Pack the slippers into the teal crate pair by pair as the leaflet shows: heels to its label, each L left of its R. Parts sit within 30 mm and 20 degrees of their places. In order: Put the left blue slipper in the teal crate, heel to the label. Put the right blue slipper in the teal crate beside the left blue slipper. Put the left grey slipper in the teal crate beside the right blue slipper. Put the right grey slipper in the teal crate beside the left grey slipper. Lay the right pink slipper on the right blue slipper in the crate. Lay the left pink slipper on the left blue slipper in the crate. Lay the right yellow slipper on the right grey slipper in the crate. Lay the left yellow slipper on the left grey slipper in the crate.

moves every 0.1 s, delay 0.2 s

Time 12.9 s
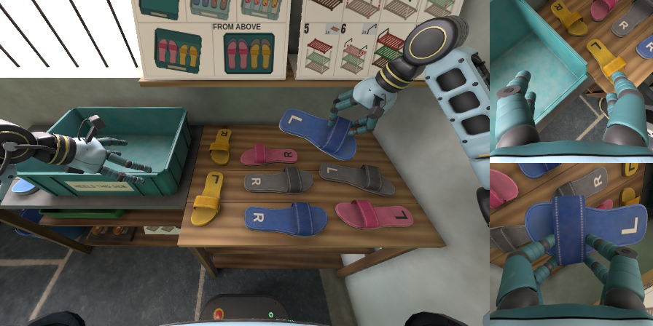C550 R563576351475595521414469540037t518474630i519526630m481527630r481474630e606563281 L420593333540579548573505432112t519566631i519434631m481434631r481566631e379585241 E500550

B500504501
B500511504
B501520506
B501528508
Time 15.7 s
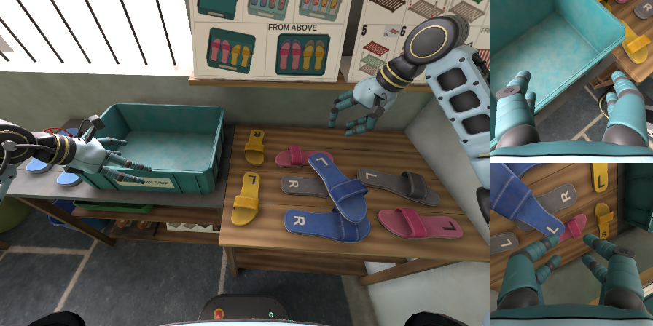C550 R563576351475594521414468540034t518475631i519525631m481525631r481476631e606563281 L419593333540579548573505432112t519566631i519434631m481434631r481566631e379585241 E500550

R496498498 B493531485
B492540480
B490547476
B488554473
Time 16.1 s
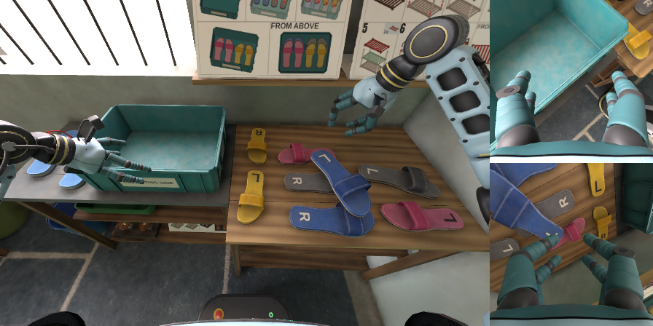C550 R563576351475594521414468540034t518475631i519525631m481525631r481476631e607563282 L419593333539579548573505432112t519566631i519434631m481434631r481566631e380585241 E500550

B487560471
B487564469
B487566468
B486566467
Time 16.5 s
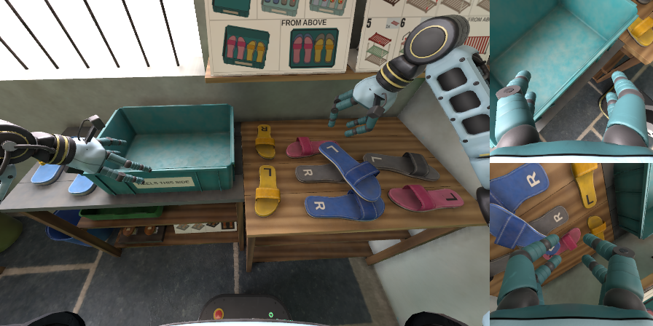C550 R563576351475594521414468540034t518475631i519525631m481525631r481476631e608563283 L419593333539579548573505432112t519566631i519434631m481434631r481566631e382585241 E500550

B486565468
B487563469
B488559471
B489553473
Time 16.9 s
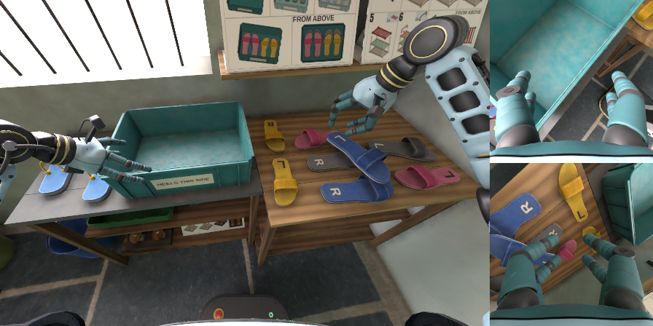C550 R563576352475594521414468540034t518475631i519525631m481525631r481476631e609563283 L420593333540578548573505432112t519566631i519434631m481434631r481566631e383585241 E500550

B490546477
B492538481
L503499499 B494529486
B496520490
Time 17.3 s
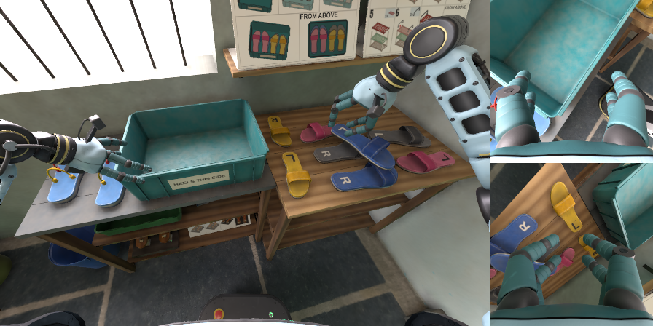C550 R563576352475595521414468540034t518475631i519525631m481525631r481476631e607563281 L420593334540578548573504432112t519566631i519434631m481434631r481566631e380585242 E500550

B497510495
hold
hold
hold
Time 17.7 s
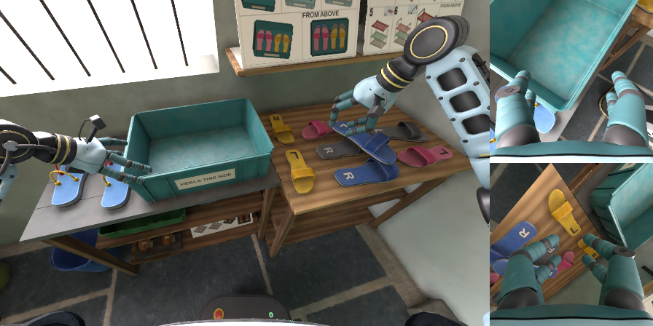C550 R564576352475595521414468540034t518475631i519525631m481525631r481476631e607563281 L420593333540578548573504432112t519566631i519434631m481434631r481566631e380585242 E500550

hold
hold
hold
hold
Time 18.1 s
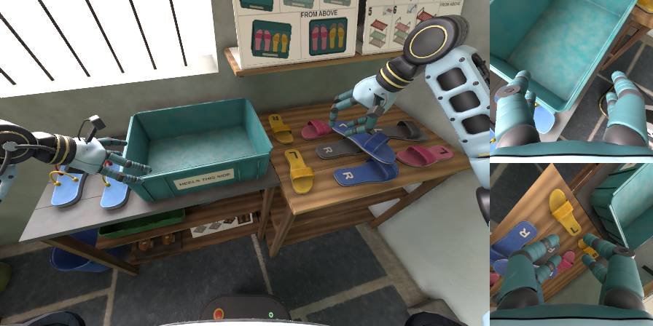C550 R563576351475594521414468540034t518475631i519525631m481525631r481476631e606563281 L420593333540579548573505432112t519566631i519434631m481434631r481566631e379585241 E500550

hold
R505502501503509502500t500492500i500509500m500509500r500491500
R510505504506518505500t500480500i500521500m500521500r500479500
R516508506508527508500t500470500i500531500m500531500r500469500
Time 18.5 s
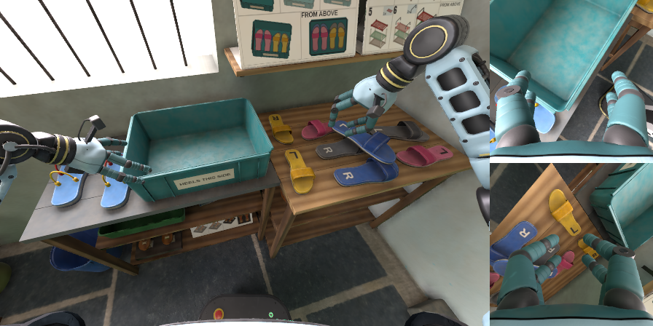C550 R563576352475594521414468540034t518475631i519525631m481525631r481476631e606563281 L420593333540579548573505432112t519566631i519434631m481434631r481566631e379585241 E500550

R520510508510533511500
R521511509510536513500
R522511510510537514500i500506499
R522511511508537515500m500502499
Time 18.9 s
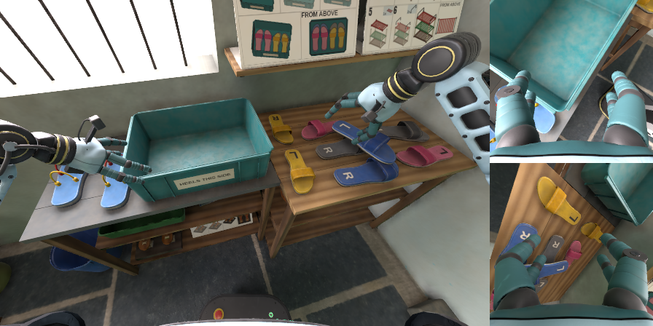C550 R569579355476589538435456562091t518446631i519553632m481552632r481448632e611565274 L420593333540578548573504432112t519566631i519434631m481434631r481566631e379585241 E500550

R522511511507536516500
R522511511507536516500
R522511510506535516500
R522511510506535516500
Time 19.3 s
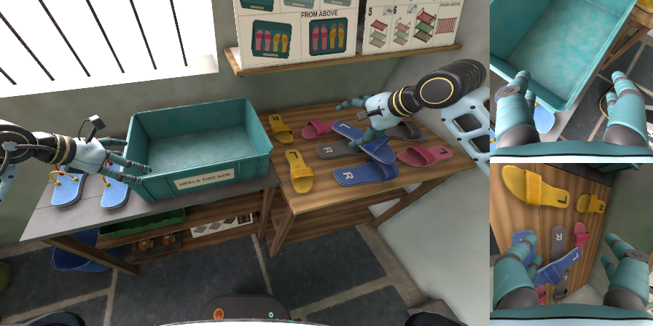C550 R576583359481581556476441577096t518444631i519556631m481556631r481444631e616567265 L420593333540578548573505432112t519566631i519434631m481434631r481566631e379585242 E500550

R522512511505535516500
R522512511504536516500
R522512511503536517500
R522511511503536516500
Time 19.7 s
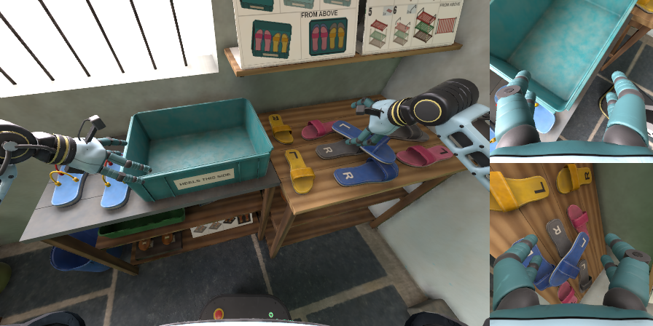C550 R584587364493574567521436574096t518444631i519556631m481556631r481444631e617569260 L420593333540578548573505432112t519566631i519434631m481434631r481566631e379585242 E500550

R522512511503536516500
R523512511503537515500
R522512511503538515500e487513515
R522512510503539515500
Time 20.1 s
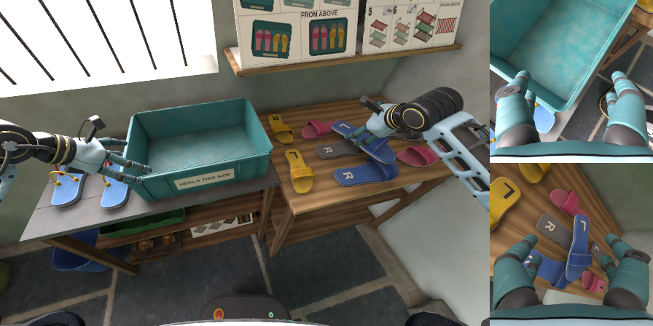C550 R592591368508572569562442553096t518444631i519556631m481556631r481444631e615573261 L420593333540579548573505432112t519566631i519434631m481434631r481566631e379585242 E500550

R522512509503539515500
R522512509503539516500
R521512509504539516500
R520512508504539516500
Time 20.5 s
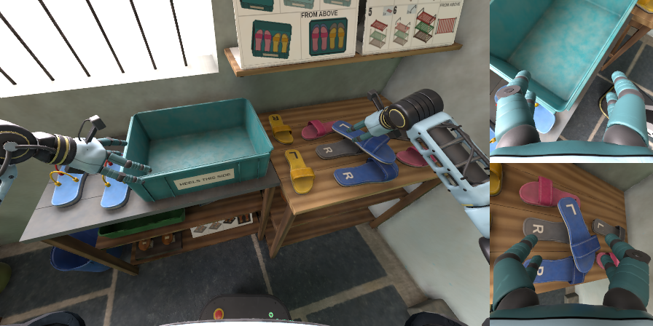C550 R600595371523572565586454521096t518444631i519556631m481556631r481444631e611577266 L420593333540579548573505432112t519566631i519434631m481434631r481566631e379585242 E500550

R519512507504539516500
R519512506504540516500
R518512505504540516500
R518512505504540515500e478497525
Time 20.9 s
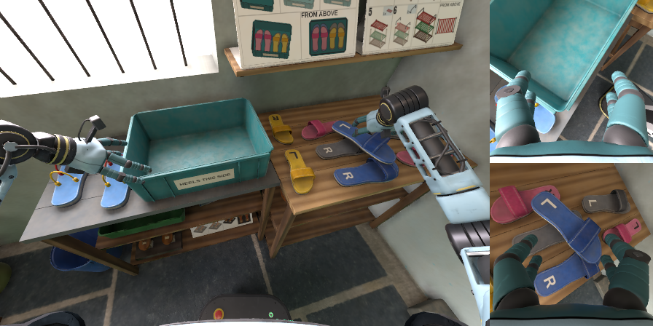C550 R608600375537576553592475471096t518444631i519556631m481556631r481444631e604582273 L420593333540579548573505432112t519566631i519434631m481434631r481566631e379585241 E500550

R517512504504538514500
R514510503503533512500
R510507501502527510500
R505504500501517506500
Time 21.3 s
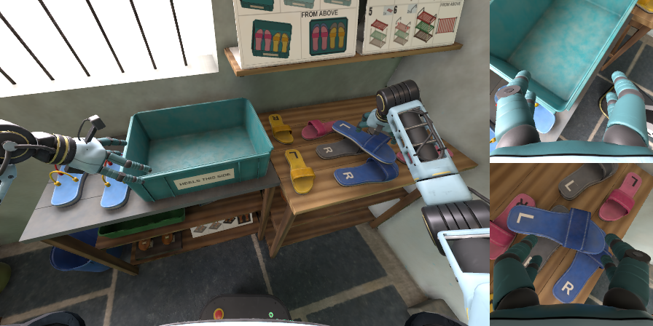C550 R615604376543581539575491435096t518444631i519556631m481556631r481444631e596581281 L420593333540579548573505432112t519566631i519434631m481434631r481566631e379585241 E500550

hold
hold
R500499499
hold
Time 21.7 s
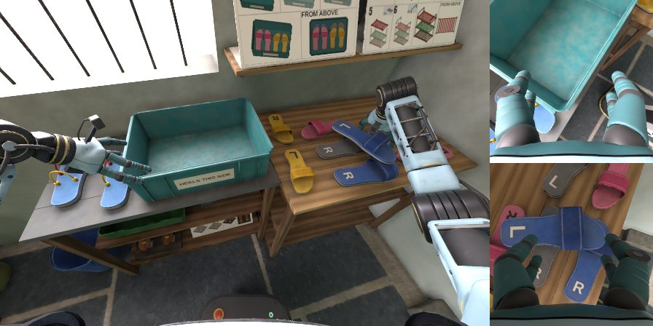C550 R617606376544585530557499418096t518444631i519556631m481556631r481444631e592579286 L420593333540579548573505432112t519566631i519434631m481434631r481566631e379585241 E500550

R501502500t500507500i500494500m500494500r500506500
R505518502500498500500t500513500i500488500m500488500r500512500
R510535504501497500500t500513500i500488500m500488500r500512500
R512541505t500512500i500488500m500488500r500512500
R510536504t500512500i500488500m500488500r500512500
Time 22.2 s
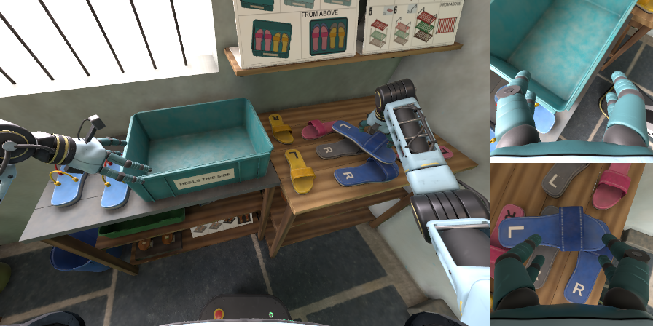C550 R618607377544585530558498418086t518450631i519552631m481552631r481448631e592579286 L420593333540578548573505432112t519566631i519434631m481434631r481566631e379585241 E500550

R506522502t500512500i500488500m500488500r500512500
Rt500512500i500488500m500488500r500512500
Rt500510500i500488500m500488500r500512500
Rt500501500i500498500m500498500r500501500
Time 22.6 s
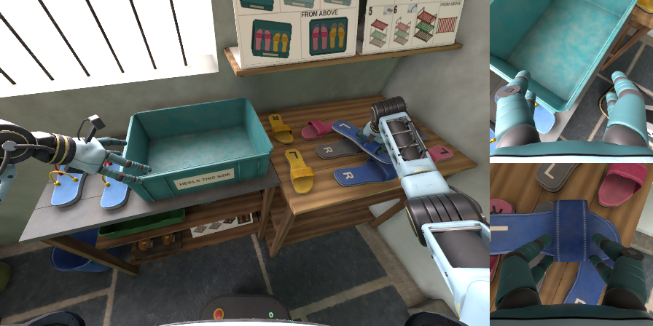C550 R621620379544584531559499420053t518467631i519536631m481536631r481464631e590582285 L420593333540579548573505432112t519566631i519434631m481434631r481566631e379585241 E500550

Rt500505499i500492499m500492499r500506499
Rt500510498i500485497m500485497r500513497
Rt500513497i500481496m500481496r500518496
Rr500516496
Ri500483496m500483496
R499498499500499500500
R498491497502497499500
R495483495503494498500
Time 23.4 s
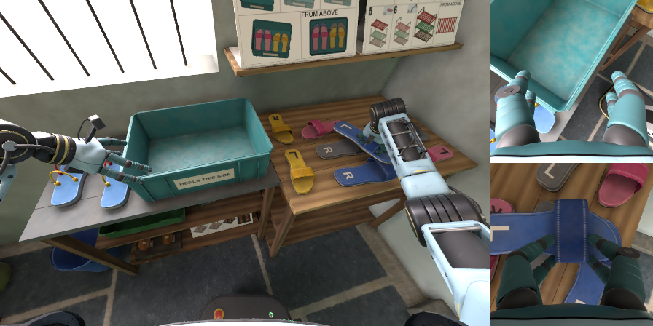C550 R621621379544584531560499420045t518470631i519531631m481531631r481470631e590582285 L420593333540579548573505432112t519566631i519434631m481434631r481566631e379585241 E500550

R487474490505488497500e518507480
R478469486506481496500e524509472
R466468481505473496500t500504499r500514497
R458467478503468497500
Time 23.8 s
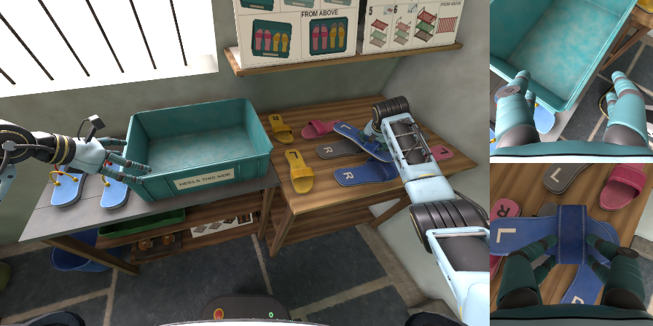C550 R620617378543583535563500423040t518473630i519528631m481529630r481471630e593584282 L420593333540579547573505432112t519566631i519434631m481434631r481566631e379585241 E500550

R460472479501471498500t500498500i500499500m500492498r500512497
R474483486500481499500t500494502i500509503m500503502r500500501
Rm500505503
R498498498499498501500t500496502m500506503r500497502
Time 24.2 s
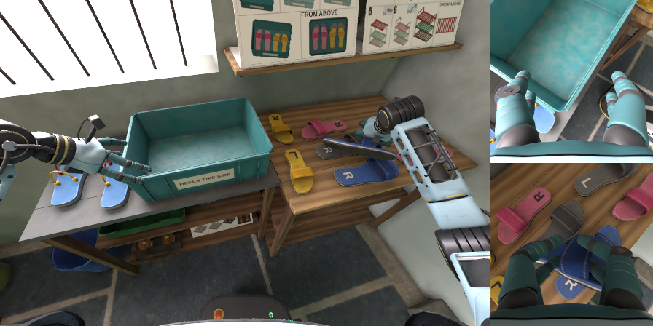C550 R606605372532578553586500449019t518480628i519516628m481521629r481476630e602586271 L420593333540579547573505432112t519566631i519434631m481434631r481566631e379585242 E500550

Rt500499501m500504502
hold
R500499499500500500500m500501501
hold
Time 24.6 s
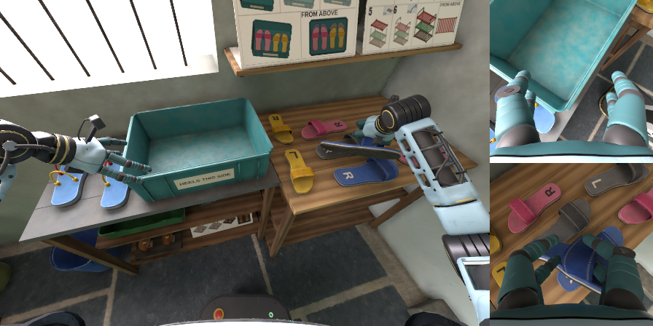C550 R604604370528579555590499455034t518475631i519524631m481526632r481475631e603586270 L420593333540579548573505432112t519566631i519434631m481434631r481566631e379585242 E500550

R499500498m500499500
R497502493501501499500m500498500
R494505487502503499500m500497499
R491509479503505498500m500497499
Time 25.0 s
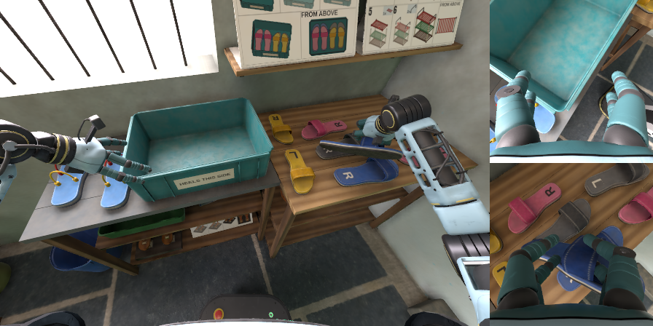C550 R604604370528579555590499456034t518475631i519525631m481528632r481475631e603586270 L420593333540579548573505432112t519566631i519434631m481434631r481566631e379585242 E500550

R488514474504507498500m500496499
R486520470505508497500m500497499
R485525469505509497500r500501499
R485529470505509496500r500502499
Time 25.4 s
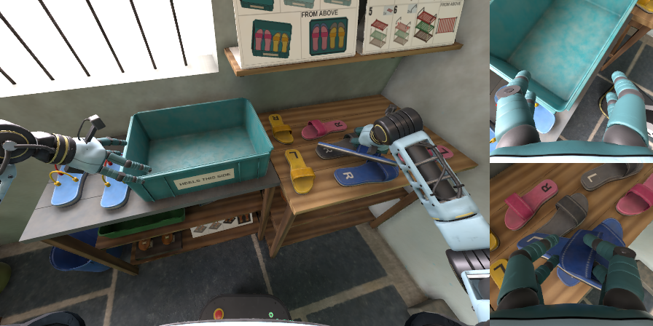C550 R600607363533576556587500450034t518475631i519525631m481526632r481474631e604589264 L420593333540579547573505432112t519566631i519434631m481434631r481566631e379585242 E500550

R486531473505509496500m500498499
R487531478505508497500
R490530482504508497500r500503500e484520484
R492527487503507498500m500498499e479523487
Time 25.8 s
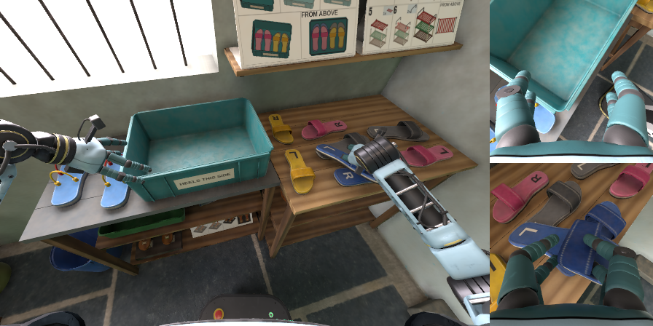C550 R595617354542570557581500441034t518475631i519525631m481525631r481473631e604595255 L420593333540579548573505432112t519566631i519434631m481434631r481566631e379585242 E500550

R494523490502505498500r500504499e477523488
R496517493501504498500i500499501r500505499e480518491
R498513495i500500501m500496499r500506499e485513494
Rm500495499r500507499
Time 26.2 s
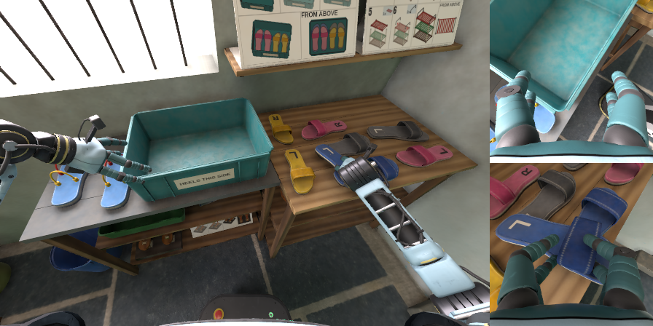C550 R593626350548566557576501435033t518475631i519524630m481527631r481472631e598602250 L420593334540578548573505432112t519566631i519434631m481434631r481566631e379585242 E500550

Rm500494499r500508499
R501503500499500501500i500503502m500493499r500509499
Rr500510498
Ri500504502m500492498r500510498
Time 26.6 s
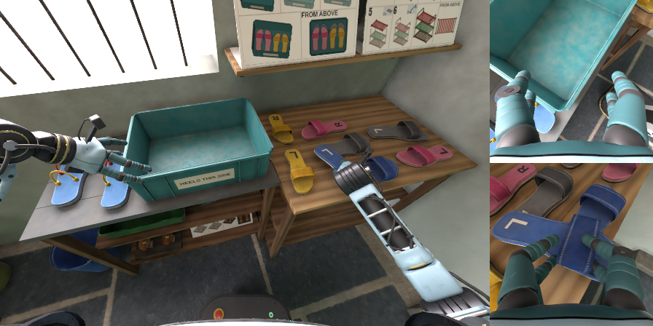C550 R593628349551565557575500434032t518475631i519523630m481528631r481472632e594605248 L420593334540578548573505432112t519566631i519434631m481434631r481566631e380584242 E500550

Rt500493500i500511501m500498498r500504498
Rt500481500i500526500m500512499r500490499
Rt500470500i500543497m500528499r500473499
Rt500475500i500547494m500531498r500468499
Ri500520498m500523499r500478500
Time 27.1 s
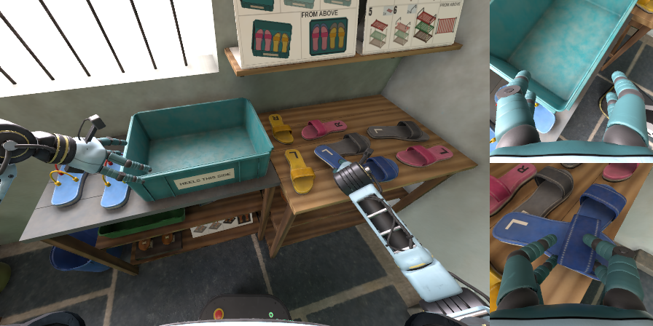C550 R592628349550565557575500434042t518469631i519527631m481531631r481472631e594605248 L420593334540578548573505432112t519566631i519434631m481434631r481566631e379584242 E500550

Ri500501500m500508499r500490499
R500499499i500491503m500500501r500498500
R500497498499502502500
R499494496497505504500
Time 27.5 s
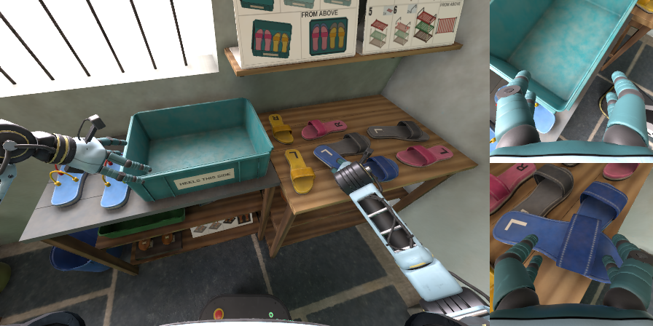C550 R592629349550566556575500434104t518444631i519564629m481559630r481444631e594605248 L420593333540578548573505432112t519566631i519434631m481434631r481566631e379585242 E500550

R498489494495509506500m500499500
R497484492493513509500i500499500e481506519
R496482491491515510500e474508523
R496482491490515511500e474506525
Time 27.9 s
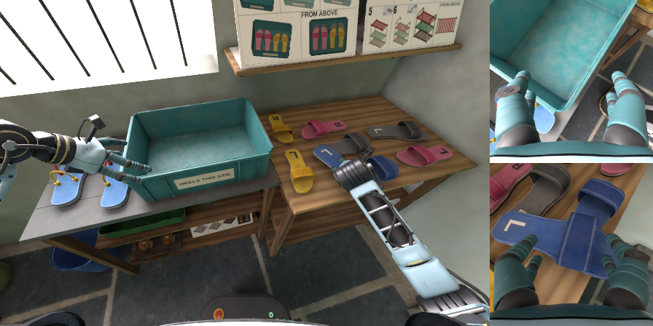C550 R592627348550569552572501430097t518444631i519557631m481557631r481443631e593605250 L420593334540579548573505432112t519566631i519434631m481434631r481566631e379585242 E500550

R496485492492512509500
R498489494494509507500
R499493496
R500497498498503502500
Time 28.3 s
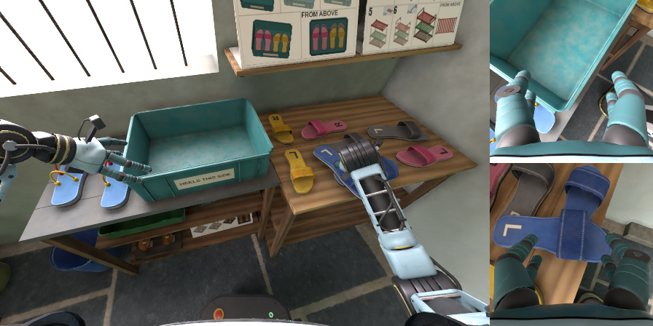C550 R591622345548580536559501419097t518444631i519556631m481556631r481443631e585608257 L420593333540579548573505432112t519566631i519434631m481434631r481566631e380585242 E500550

R500499499499501500500
hold
hold
hold
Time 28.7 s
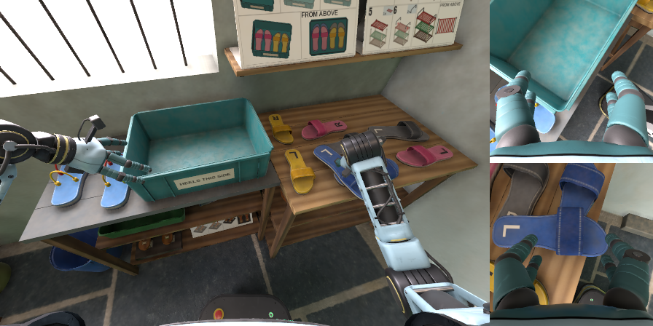C550 R590620344547583531555500416097t518444631i519556631m481556631r481443631e583607260 L420593333540578548573505432112t519566631i519434631m481434631r481566631e379585242 E500550

hold
R501500499
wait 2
R502513502501502500500t500512500i500488500m500488500r500512500e489506498
R503525505501504500500e478511497
R503530506501504500500t500512500i500489500m500488500r500511500e474512496
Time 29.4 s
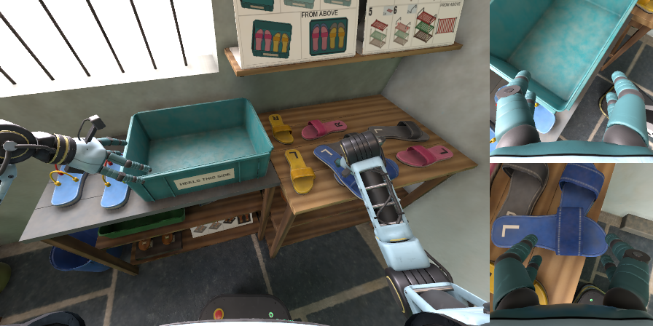C550 R590620344548582531555500416096t518444631i519556631m481556631r481444631e583607260 L420593333540578548573505432112t519566631i519434631m481434631r481566631e379585242 E500550

R502524505t500511500i500489500m500488500r500511500e481508497
R501515502t500512500i500489500m500488500r500511500
R501507500500500499500t500512500i500489500m500488500r500511500
Rt500512500i500489500m500488500r500511500
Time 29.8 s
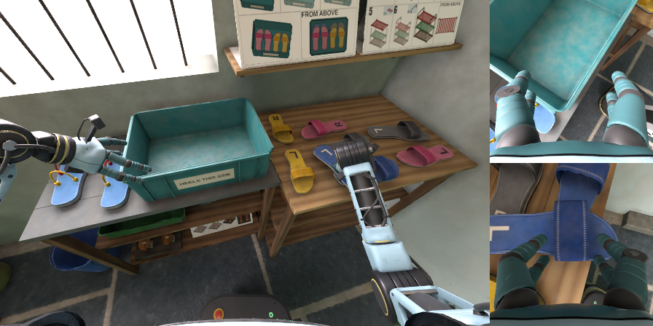C550 R591629346549582529551500414067t518460631i519542631m481542631r481457631e577610259 L420593333540579548573505432112t519566631i519434631m481434631r481566631e380584242 E500550

Rt500505500i500488500m500488500r500512500
Rt500501500i500499500m500498500r500501500
Rt500506498i500493498m500492498r500506498
Rt500511497i500486496m500484496r500513496
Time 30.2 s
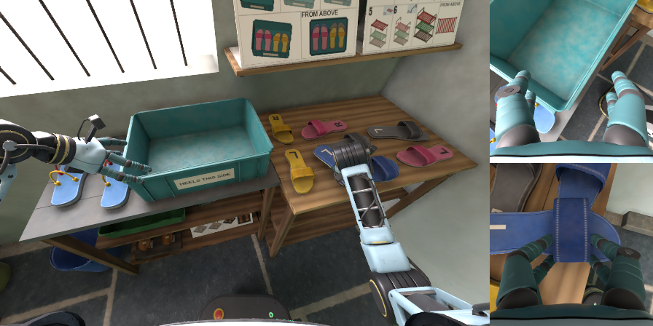C550 R591630346549582529551500414048t518469632i519533632m481533631r481468632e576611259 L420593333540578548573505432112t519566631i519434631m481434631r481566631e379585242 E500550

Rt500514497i500481496m500480495r500518496
Ri500482496
hold
Ri500484496
R500498499
hold
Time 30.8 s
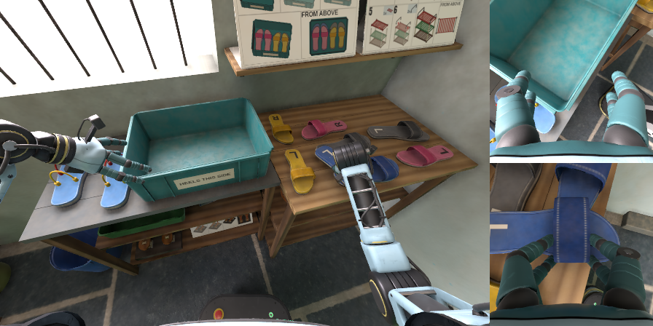C550 R591631346549582529551499414044t518471631i519531631m481531631r481470631e576611259 L420593333540579548573505432112t519566631i519434631m481434631r481566631e379584242 E500550

hold
hold
R500496499
R500494500
R498491503
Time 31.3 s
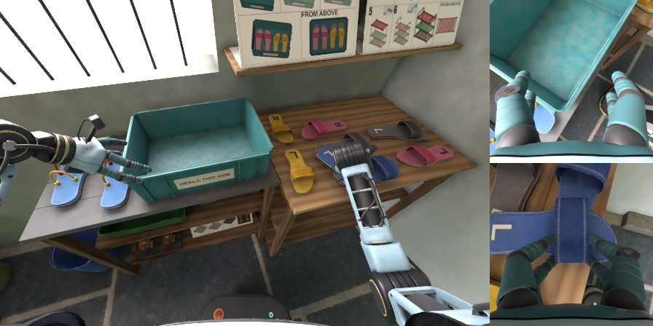C550 R591630346549582529551500414042t518472631i519530630m481530631r481471631e576611259 L420593333540579548573505432112t519566631i519434631m481434631r481566631e379585242 E500550

R495490508
R491491513
R489492518501500500500
R488495518
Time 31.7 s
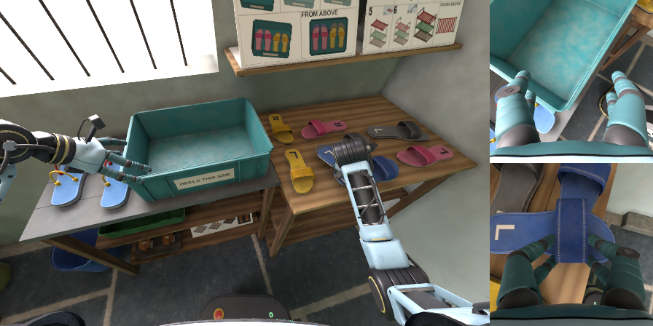C550 R591628347549582529551499414041t518472631i519529630m481529630r481472631e575610261 L420593333540578548573505432112t519566631i519434631m481434631r481566631e379585242 E500550

R490496515
R494497509
hold
hold
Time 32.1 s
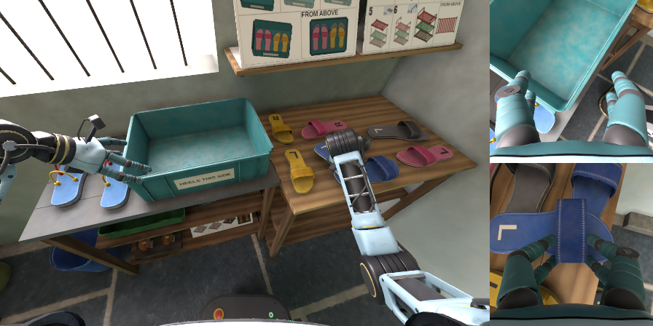C550 R587626353549582529551499414039t518473631i519528630m481528630r481472631e572608267 L420593333540579548573505432112t519566631i519434631m481434631r481566631e379584241 E500550

R500499499
hold
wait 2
R501500499
hold
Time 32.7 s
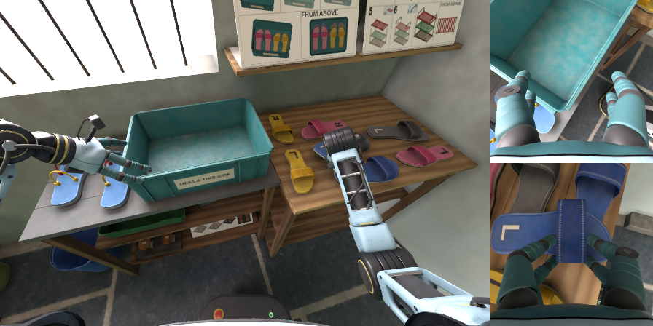C550 R586626355549582529551500414038t518473630i519527630m481527630r481473631e572608268 L420593333540578548573505432112t519566631i519434631m481434631r481566631e379585242 E500550

R501500499
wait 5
Ri500489498m500488497
hold
hold
hold
hold
